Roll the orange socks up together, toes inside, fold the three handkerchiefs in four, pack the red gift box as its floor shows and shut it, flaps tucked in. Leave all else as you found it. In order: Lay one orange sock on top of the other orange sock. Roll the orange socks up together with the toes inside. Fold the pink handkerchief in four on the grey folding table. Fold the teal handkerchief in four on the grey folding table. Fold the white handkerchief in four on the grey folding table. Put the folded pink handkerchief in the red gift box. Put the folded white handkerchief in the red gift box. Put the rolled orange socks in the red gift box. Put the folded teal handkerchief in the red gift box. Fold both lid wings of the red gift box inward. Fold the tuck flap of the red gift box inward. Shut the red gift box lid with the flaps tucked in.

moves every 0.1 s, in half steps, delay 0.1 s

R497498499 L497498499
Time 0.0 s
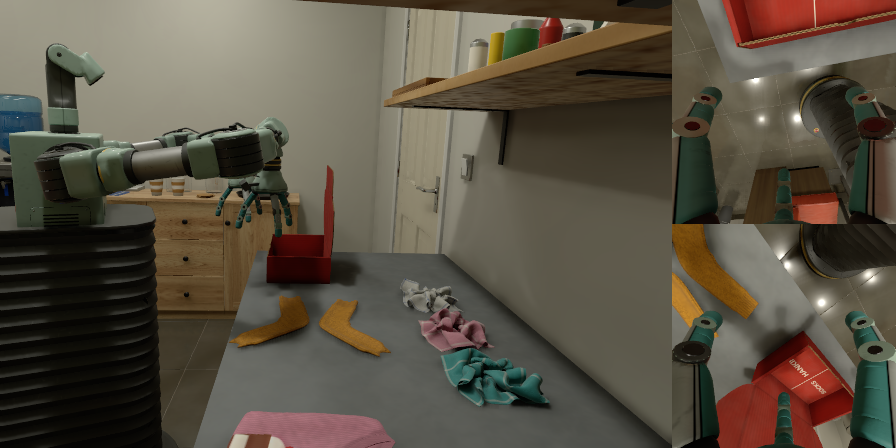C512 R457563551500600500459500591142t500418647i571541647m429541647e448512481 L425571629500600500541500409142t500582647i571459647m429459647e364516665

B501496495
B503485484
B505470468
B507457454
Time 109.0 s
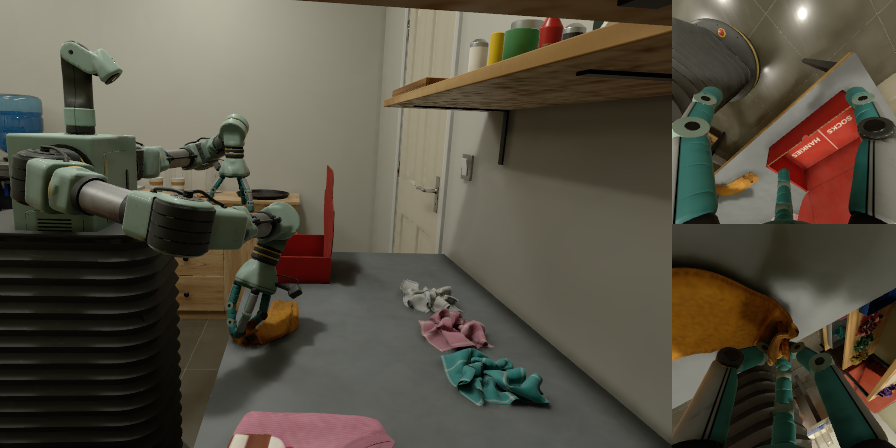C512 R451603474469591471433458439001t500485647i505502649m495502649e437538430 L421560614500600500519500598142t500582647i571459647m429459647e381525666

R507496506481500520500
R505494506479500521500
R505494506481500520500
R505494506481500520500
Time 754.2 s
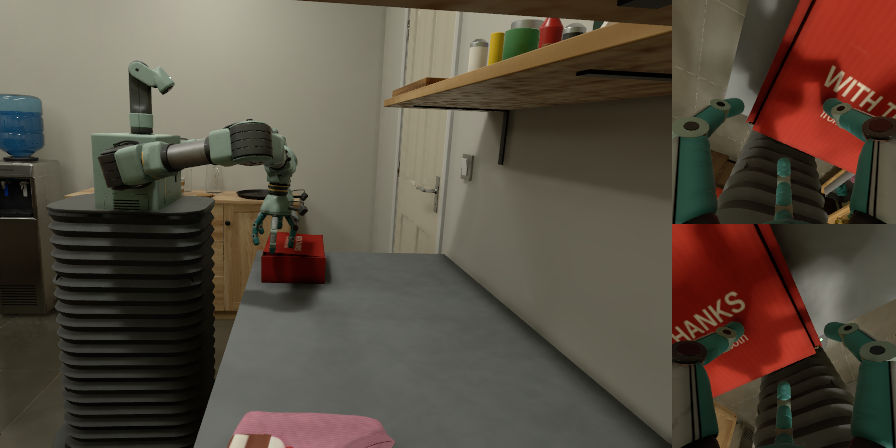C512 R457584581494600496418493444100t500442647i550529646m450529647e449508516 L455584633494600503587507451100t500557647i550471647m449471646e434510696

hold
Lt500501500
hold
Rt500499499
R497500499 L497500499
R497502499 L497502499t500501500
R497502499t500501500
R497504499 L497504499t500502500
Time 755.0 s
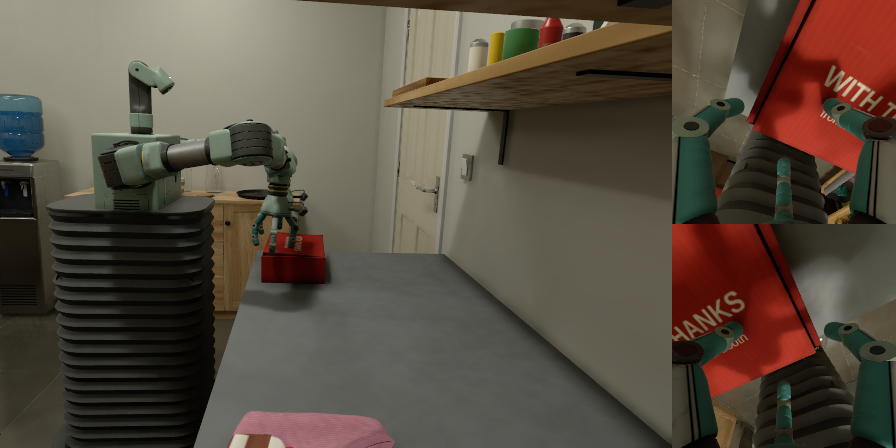C512 R456584581494600496418493444101t500441646i550529646m450529647e449508516 L454584633494600503587506451100t500558647i550471647m449471646e434511696

Rt500501501 L497504499501500502500
R497504499 L500504500
R498504501 L500504500
hold
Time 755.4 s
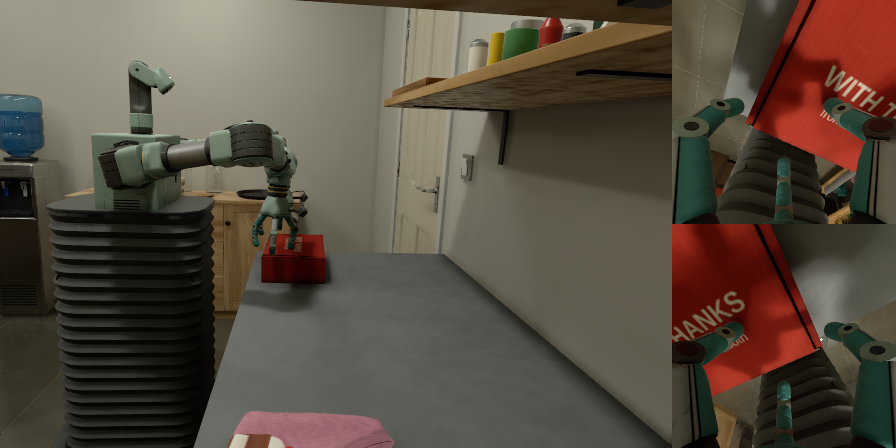C512 R456585581494600496418493444101t500441647i550529646m450529647e450509516 L454585633494600503587507451100t500558647i550471647m449471646e434511696

R498504501t500501500 L497504499
hold
R497504499 L497504499
R497504499 L497504499
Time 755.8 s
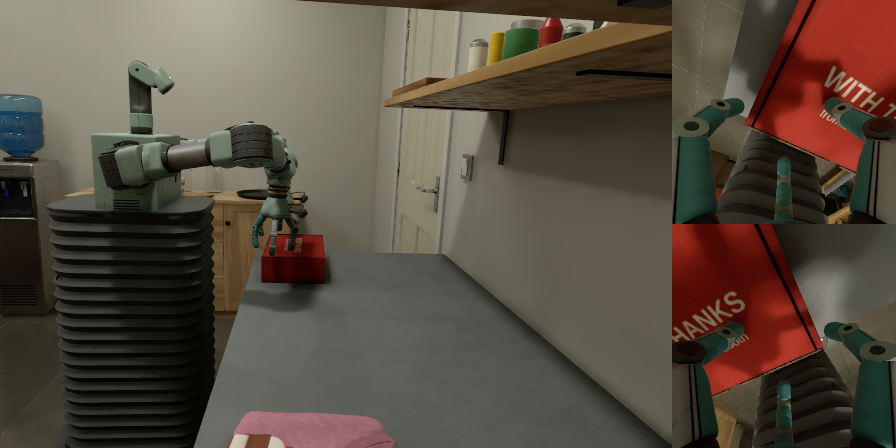C512 R456586581494600496418493444100t500442647i550529646m450529647e450509517 L455586633494600503587507451101t500559647i550471647m449471646e434512696

R497504499 L497504499
L497504499
R497504499
R499498498500500500500 L498498501500500500500
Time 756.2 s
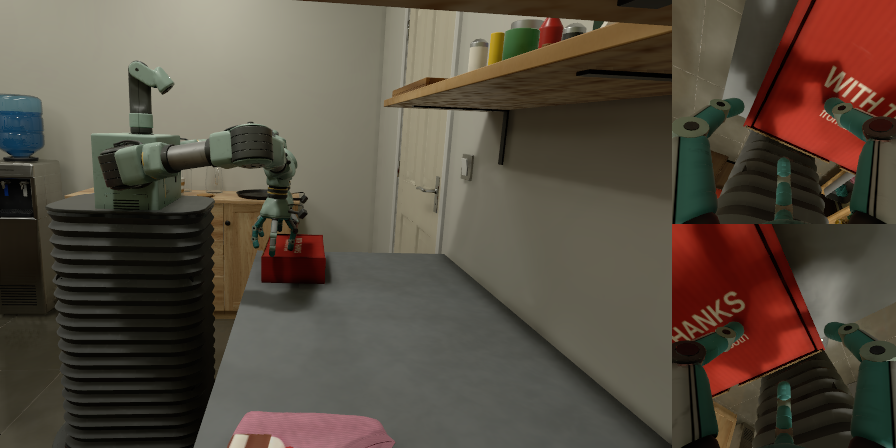C512 R456586581494600496418493444100t500442647i550529646m450529647e450509516 L455586633494600503587506451101t500559647i550471647m449471646e434512696

hold
hold
hold
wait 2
R498496501i501500500 L497496499i501499500
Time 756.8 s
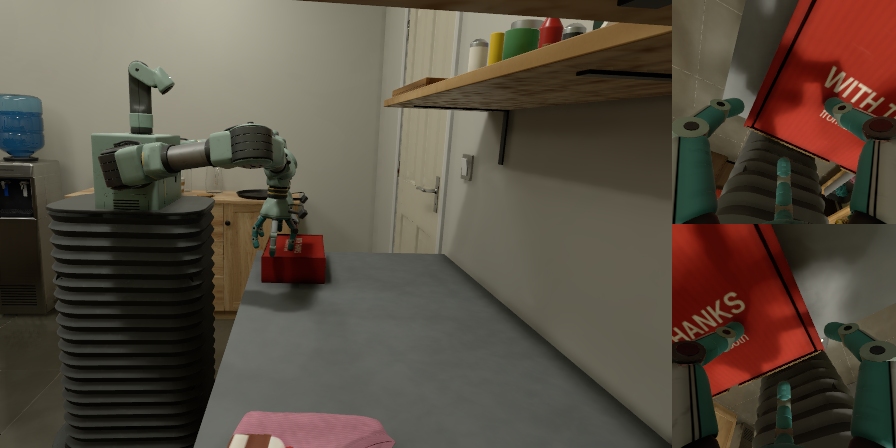C512 R457586581494600496418493444100t500442647i550529646m450529647e450509516 L455586633494600503587506451101t500559647i550471647m449471646e434512696

R498490501498500501500t500490500i508505500m492505500 L497490499501500502500t500510499i508495500m492496500
R498478501t500479499i515509500m485509500 L497478499t500521498i515491500m485491500
R497464499t500479500i516509501m484509500 L499462498t500520500i516491501m485491501
R496450497t500489500i513507499m486508499 L498450501t500510501i514492499m487492499
R493440490502502499500t500496500i507504499 L494440507499498498500t500503501
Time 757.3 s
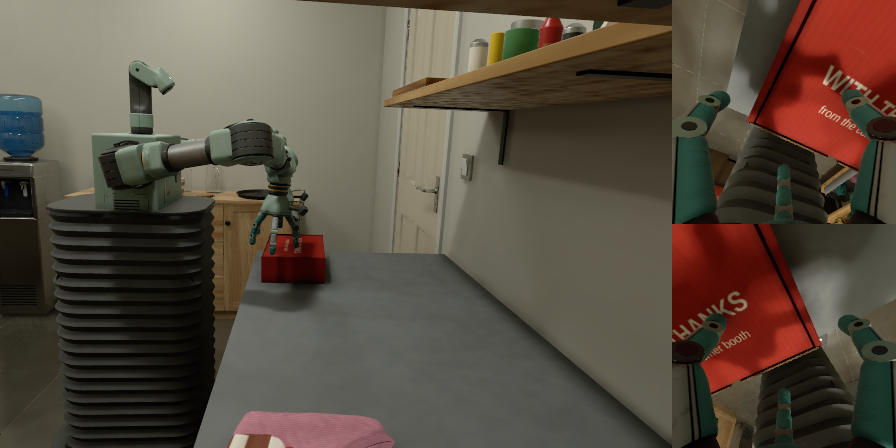C512 R457584581494600496418493444133t500423647i564537647m436537647e449508517 L455584633494600503587507451134t500578646i564463647m436463647e434510696

R493434481505504496500t500496500i503502500m497502500 L488434517497496495500t500503500m496498500
R492436468506508495500t500498499 L484436527495492494500t500503500i501500500
R489438459508510494500 L480438538492490493500t500501500
R488442450510510493500t500501500 L477442546492488493500
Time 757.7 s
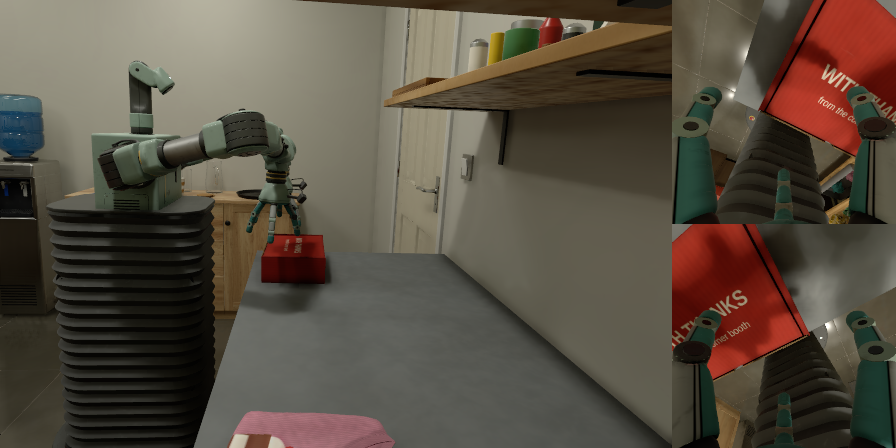C512 R456575579495600497417495445142t500417647i571541646m429541647e447502513 L454575635496600502588505452142t500583647i571459646m428458646e431505699

R485446445511510495500 L475446549490488494500
R484448443511510495500 L475448551491488495500
R484450441510510498500 L475450551490488498500
R484452441509510500500 L475450551490488498500
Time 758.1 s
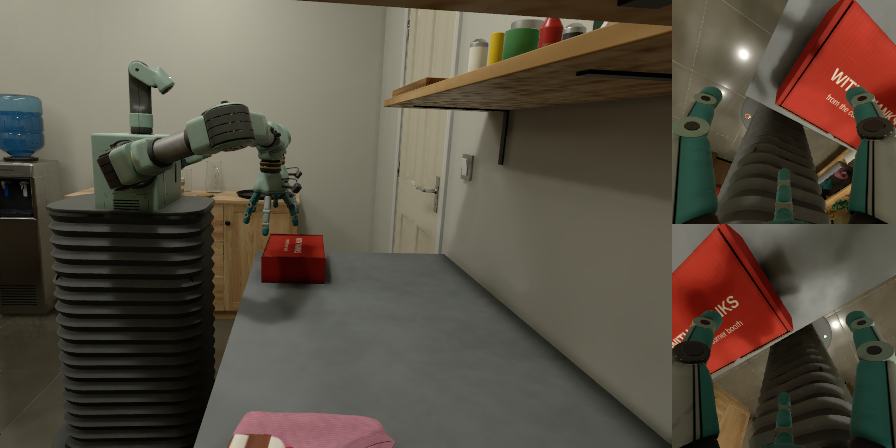C512 R455566571499600503414500450142t500418647i571541647m429541647e440499501 L451566642499600497591499458142t500582647i571459647m428459647e423502709

R485452441509510500500 L473452550491490500500
R483454440508510503500 L473454550491490500500
R482456438507508501500 L471458551492490502500
R480462439507508501500 L473462550494490501500
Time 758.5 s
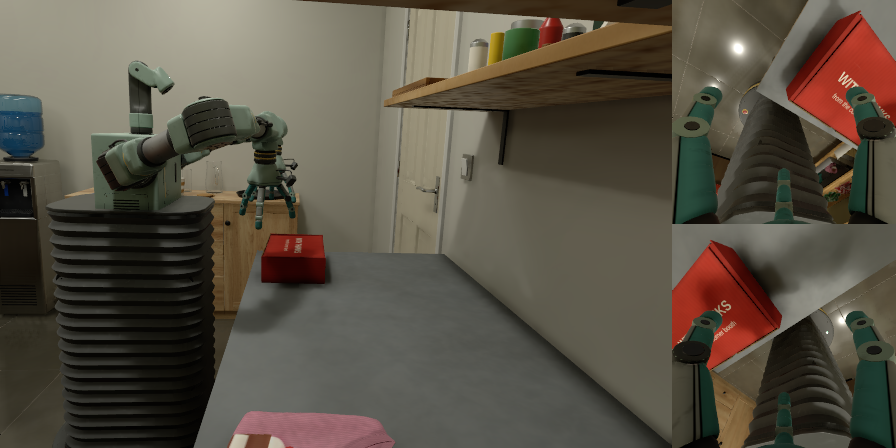C512 R452558561499600509411503455142t500418647i571541647m429541647e433498490 L447558651500600491593497464142t500582647i571459647m429459647e414501717

R483468444507506501500 L476466547494492501500
R484474452505506502500 L478474539494492501500
R487480464 L483480530
R492486477503504501500 L489488519
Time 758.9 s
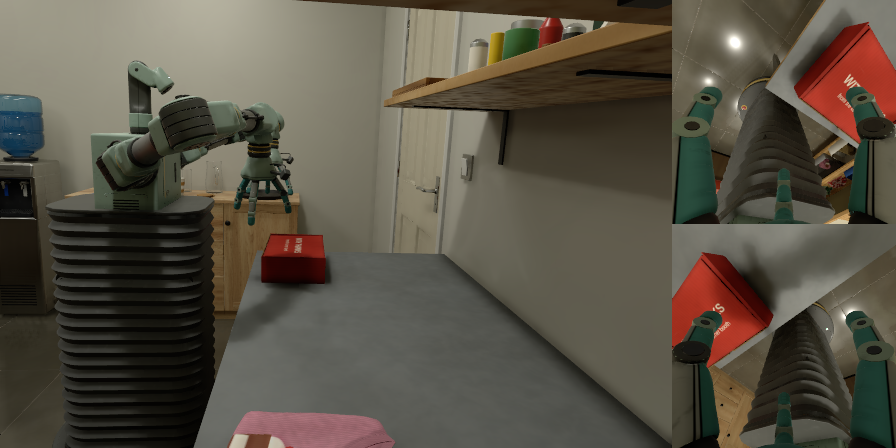C512 R450554553499599513409504458142t500418647i571541647m429541647e425498481 L443553658500599487595496469142t500582647i571459647m429459647e405501724

L494492510
R497496495
hold
R497498499
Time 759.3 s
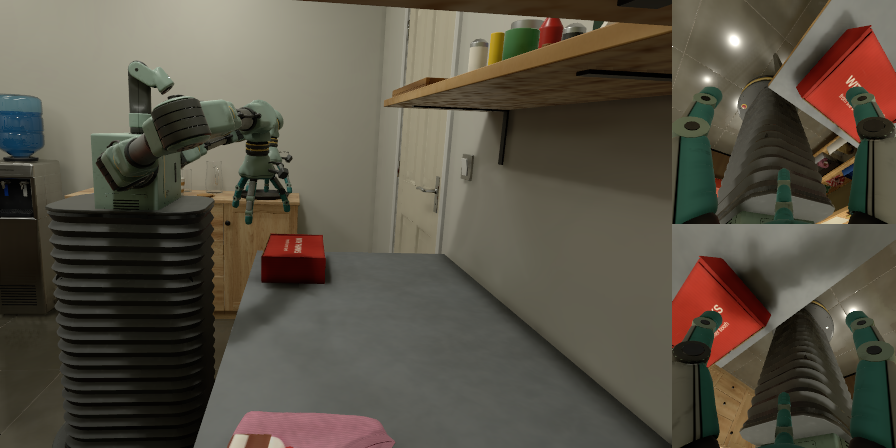C512 R449553551498599513409504460142t500418647i571541647m429541647e422499479 L442553660500599487595496469142t500582647i571459647m429459647e403501726

hold
hold
hold
hold
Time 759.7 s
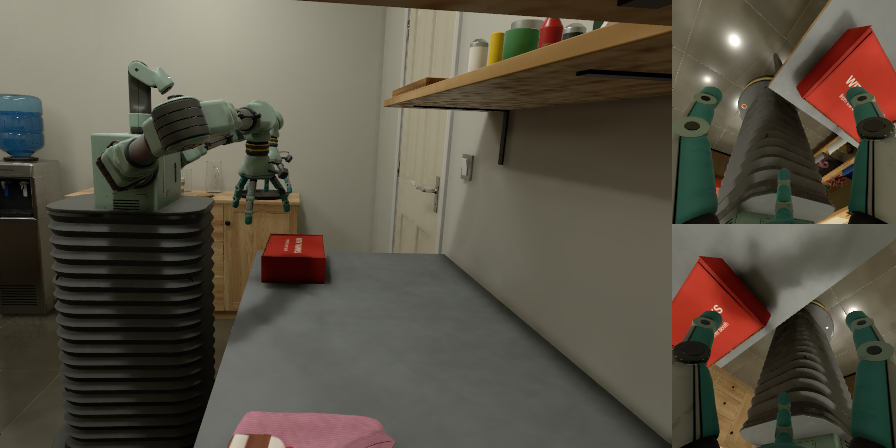C512 R449553551499599513409504460142t500418647i571541647m429541647e422499478 L442552660500599487595496469142t500582647i571459647m429459647e403501726

hold
hold
hold
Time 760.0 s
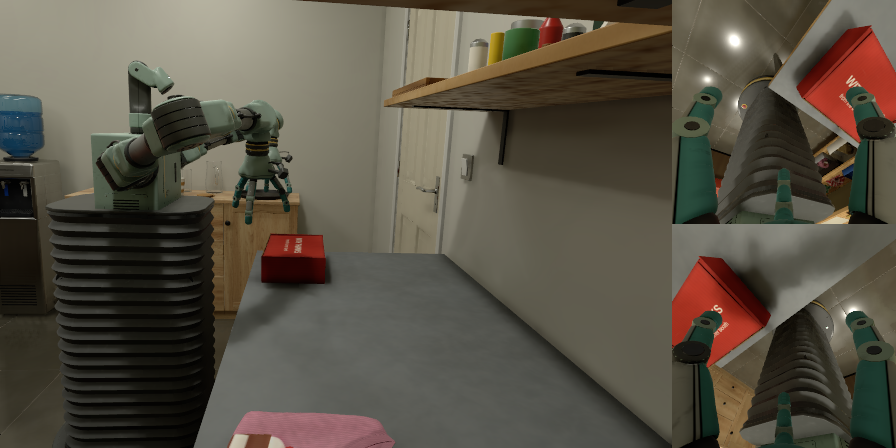C512 R449553551499599513409504460142t500418647i571541647m429541647e422499478 L442552660500599487595496470142t500582647i571459647m429459647e403501726

hold
hold
hold
hold
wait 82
done
